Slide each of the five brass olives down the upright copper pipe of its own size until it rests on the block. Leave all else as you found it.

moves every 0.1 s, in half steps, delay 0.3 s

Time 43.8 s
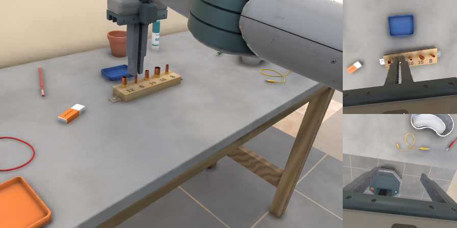C531 R597532429500600500573500568128e677485449 L485573414496600504573500568007e521513333

hold
L501516498
L501532498e502518508
L501536498e502520508
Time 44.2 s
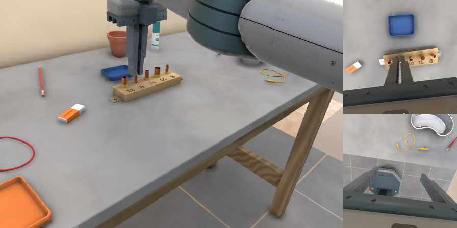C531 R597532429500600500573500568128e677485449 L485573414496600504573500568007e521513333

L501526498e504512507
L501512498
hold
hold
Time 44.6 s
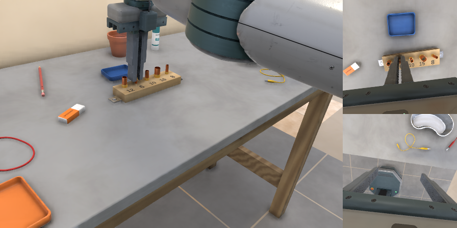C531 R597532429500600500573500568128e677485449 L485577414496600504573500568007e521515333

hold
hold
L501500498500500500510
L501500498500500500507
hold
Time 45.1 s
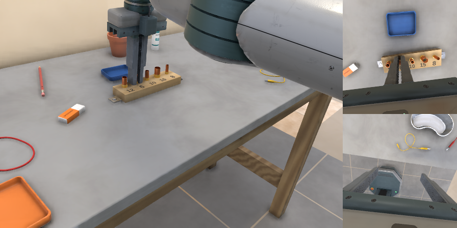C531 R597532429500600500573500568128e677485449 L485579414496600504573500568007e521515333

hold
L501484498
L501454498
L506418492
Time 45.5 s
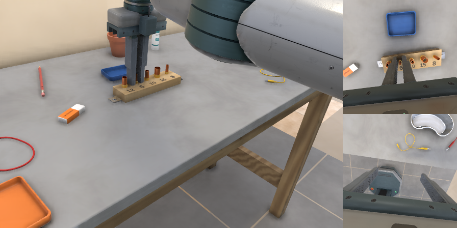C531 R597532429500600500573500568128e677485449 L485579414496600503573500568014e521515333

L518394482
L530390468502500499540
L541400455500500500540e477446449
L539426455500500500540e477458450
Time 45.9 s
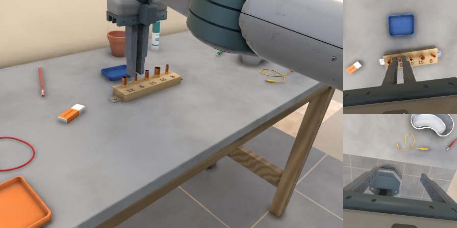C531 R597533430500600500573500568128e677485449 L485571414496600503573500568014e521512333

L526456469500500500516
hold
hold
hold
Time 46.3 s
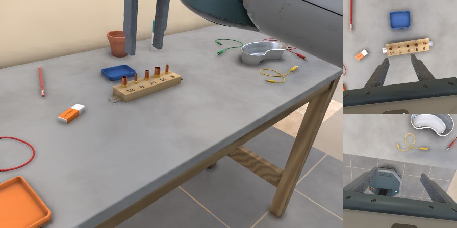C531 R597532429500600500573500568128e677485449 L491555408495600504574500568070e517503325

hold
hold
hold
hold
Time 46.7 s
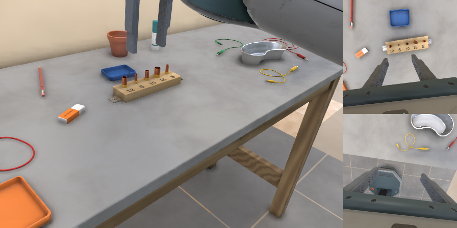C531 R597533430500600500573500568128e677485449 L492554407496600504573500568070e516501323

hold
hold
hold
hold
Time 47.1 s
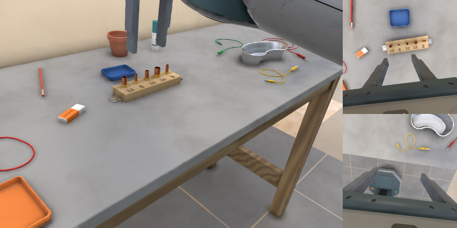C531 R597532429500600500573500568128e677485449 L492554407496600504573500568070e516501323

hold
hold
hold
hold
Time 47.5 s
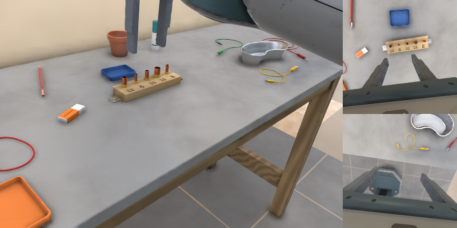C531 R597532429500600500573500568128e677485449 L492554407496600504573500568070e516501323

done
